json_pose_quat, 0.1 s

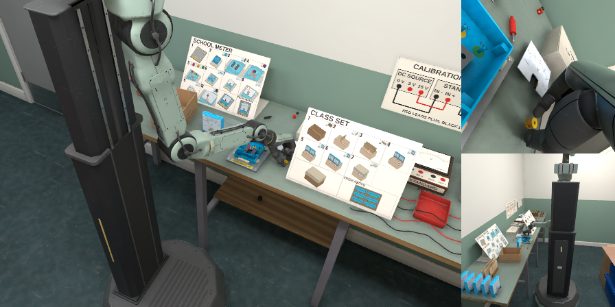R 372 458 820, 44 -4 -90, 18 98 5, 10, tips 19 36 148, 21 77 150, 8 52 89, -13 48 79. Base. Camera 626 -711 1947, -29 67 -68, 91 42 2
{"arm": {"position": [0.372, 0.458, 0.820], "rotation": [0.225, 0.094, 0.970, 0.004], "gripper": 0.010, "thumb": [0.019, 0.036, 0.148], "index": [0.021, 0.077, 0.150], "middle": [0.008, 0.052, 0.089], "ring": [-0.013, 0.048, 0.079]}, "base": [0.000, 0.000, 0.000]}

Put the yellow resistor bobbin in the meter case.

{"arm": {"position": [0.371, 0.458, 0.820], "gripper": 0.009, "thumb": [0.019, 0.038, 0.148], "index": [0.021, 0.074, 0.150], "ring": [-0.013, 0.049, 0.079]}}
